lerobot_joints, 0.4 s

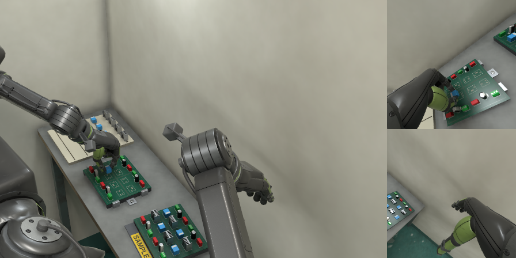R joints 65 66 -38 131 -111 98 -127, 411 -269 309, 0 0 -100, 100 0 0, 96, tips 15 -12 123, 21 106 124, 4 106 125, -13 107 122, -28 104 102. L joints 68 62 -98 118 31 -55 72, 448 232 49, -1 0 -100, -99 10 1, 3, tips 15 -34 124, 16 -58 125, 6 -45 62, -10 -43 56, -22 -42 51. Torso joints 451. Base. Camera -88 -646 940, 57 57 -59, 73 -68 6
{"right_j1.pos": 64.9, "right_j2.pos": 66.5, "right_j3.pos": -38.3, "right_j4.pos": 131.3, "right_j5.pos": -110.9, "right_j6.pos": 97.6, "right_j7.pos": -127.1, "right_grip.pos": 100, "right_thumb_x.pos": 15.0, "right_thumb_y.pos": -12.0, "right_thumb_z.pos": 123.1, "right_index_x.pos": 21.1, "right_index_y.pos": 105.6, "right_index_z.pos": 124.2, "right_middle_x.pos": 4.0, "right_middle_y.pos": 106.3, "right_middle_z.pos": 125.3, "right_ring_x.pos": -12.5, "right_ring_y.pos": 106.7, "right_ring_z.pos": 121.6, "right_little_x.pos": -28.1, "right_little_y.pos": 104.4, "right_little_z.pos": 102.2, "left_j1.pos": 68.3, "left_j2.pos": 61.7, "left_j3.pos": -97.8, "left_j4.pos": 118.0, "left_j5.pos": 30.8, "left_j6.pos": -54.6, "left_j7.pos": 71.8, "left_grip.pos": 3, "left_thumb_x.pos": 14.9, "left_thumb_y.pos": -33.8, "left_thumb_z.pos": 124.0, "left_index_x.pos": 15.8, "left_index_y.pos": -58.3, "left_index_z.pos": 125.3, "left_middle_x.pos": 6.4, "left_middle_y.pos": -45.0, "left_middle_z.pos": 62.5, "left_ring_x.pos": -10.0, "left_ring_y.pos": -43.2, "left_ring_z.pos": 55.8, "left_little_x.pos": -21.8, "left_little_y.pos": -41.5, "left_little_z.pos": 51.2, "t1.pos": 450.9, "forward.pos": 0.0, "left.pos": 0.0, "turn_left.pos": 0.0}

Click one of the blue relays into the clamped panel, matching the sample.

{"right_j1.pos": 64.9, "right_j2.pos": 66.5, "right_j3.pos": -38.2, "right_j4.pos": 131.3, "right_j5.pos": -110.8, "right_j6.pos": 97.5, "right_j7.pos": -127.1, "right_grip.pos": 100, "right_thumb_x.pos": 14.9, "right_thumb_y.pos": -12.0, "right_thumb_z.pos": 123.1, "right_index_x.pos": 21.1, "right_index_y.pos": 105.6, "right_index_z.pos": 124.3, "right_middle_x.pos": 3.9, "right_middle_y.pos": 106.3, "right_middle_z.pos": 125.3, "right_ring_x.pos": -12.6, "right_ring_y.pos": 106.7, "right_ring_z.pos": 121.6, "right_little_x.pos": -28.2, "right_little_y.pos": 104.3, "right_little_z.pos": 102.2, "left_j1.pos": 67.4, "left_j2.pos": 61.1, "left_j3.pos": -97.9, "left_j4.pos": 117.7, "left_j5.pos": 29.8, "left_j6.pos": -54.6, "left_j7.pos": 72.6, "left_grip.pos": 0, "left_thumb_x.pos": 16.9, "left_thumb_y.pos": -50.8, "left_thumb_z.pos": 118.2, "left_index_x.pos": 18.7, "left_index_y.pos": -42.9, "left_index_z.pos": 119.5, "left_middle_x.pos": 6.3, "left_middle_y.pos": -45.1, "left_middle_z.pos": 63.2, "left_ring_x.pos": -10.2, "left_ring_y.pos": -43.5, "left_ring_z.pos": 55.5, "left_little_x.pos": -21.4, "left_little_y.pos": -41.5, "left_little_z.pos": 51.2, "t1.pos": 450.9, "forward.pos": -0.1, "left.pos": 0.0, "turn_left.pos": 0.0}
